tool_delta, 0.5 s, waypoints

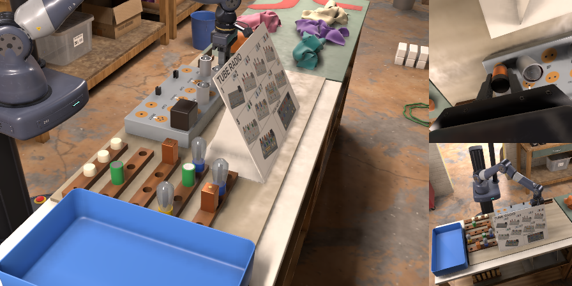R 56 640 1381, 0 100 0, -36 1 -93, 32. Base. Camera 750, 2 57 82, 100 -4 0

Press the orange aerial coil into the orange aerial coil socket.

R499501513499500500468 B500500500
